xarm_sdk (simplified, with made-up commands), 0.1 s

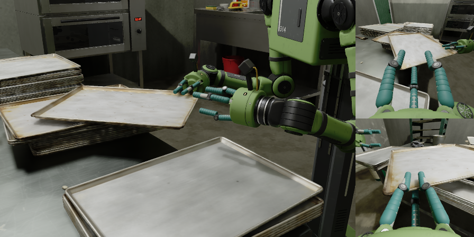R 453 -55 93, 63 78 -4, 68 -53 50, 19. L 455 213 161, 65 -76 -2, -65 -57 50, 50. Camera 696 1010 429, -20 -91 -36, -98 22 0
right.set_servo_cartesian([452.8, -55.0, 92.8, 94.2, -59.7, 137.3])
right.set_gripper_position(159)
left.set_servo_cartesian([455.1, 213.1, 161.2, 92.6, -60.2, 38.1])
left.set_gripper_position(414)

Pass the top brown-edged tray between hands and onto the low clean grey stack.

right.set_servo_cartesian([452.8, -55.0, 97.8, 93.0, -60.0, 138.4])
right.set_gripper_position(0)
left.set_servo_cartesian([455.1, 213.0, 161.3, 92.6, -60.2, 38.1])
